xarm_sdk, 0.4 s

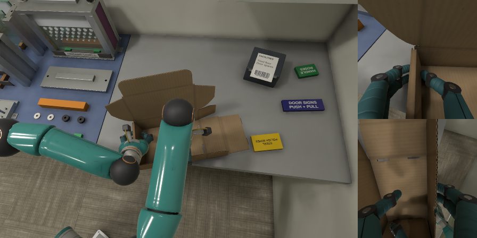R 681 -161 845, -4 0 -100, -71 -71 3, 67, tips 0 -41 145, 12 43 147, -12 43 147. L 633 -1 813, 48 48 -74, 71 -71 0, 16, tips 0 14 146, 12 -19 147, -12 -19 147. Base. Camera 544 -319 1505, 29 32 -90, 60 -79 -8
right.set_servo_cartesian([680.5, -161.1, 845.2, 178.6, 1.7, -45.0])
right.set_gripper_position(450)
right.move_thumb(0.0, -41.1, 145.1)
right.move_index(11.5, 42.7, 146.8)
right.move_middle(-11.5, 42.8, 146.5)
left.set_servo_cartesian([633.4, -0.7, 813.2, 180.0, -42.7, 45.1])
left.set_gripper_position(106)
left.move_thumb(0.0, 14.0, 145.9)
left.move_index(11.5, -18.9, 146.6)
left.move_middle(-11.5, -18.9, 146.6)
base.move(0.0, 0.0, 0.0)

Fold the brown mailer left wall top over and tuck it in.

right.set_servo_cartesian([684.6, -165.0, 865.6, 182.3, 5.0, -44.4])
right.set_gripper_position(267)
right.move_thumb(0.0, -26.8, 143.9)
right.move_index(11.5, 29.4, 145.9)
right.move_middle(-11.5, 28.9, 145.6)
left.set_servo_cartesian([633.2, -0.6, 811.7, 180.2, -42.6, 45.0])
left.set_gripper_position(0)
left.move_thumb(0.0, -10.6, 132.0)
left.move_index(11.5, 3.0, 137.6)
left.move_middle(-11.5, 1.4, 138.4)
base.move(0.1, 0.0, 0.0)
